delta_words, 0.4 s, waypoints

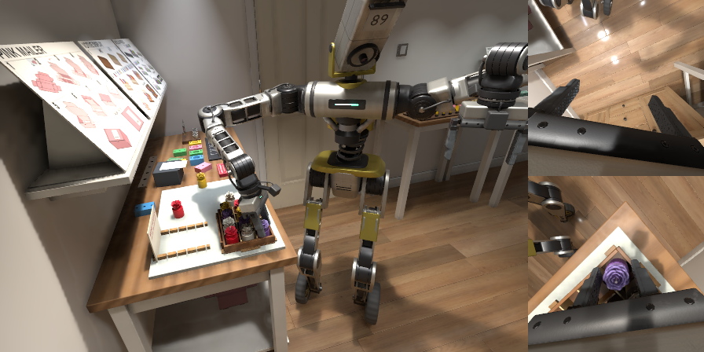R -36 537 689, 23 97 -7, -28 0 -96, 47. L 480 294 597, 0 100 0, 92 0 -38, 110. Base. Camera 597, -3 46 89, 100 7 0

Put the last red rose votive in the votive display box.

R left 7 up 48 away 3 ccw 1 tipleft 1 L right 0
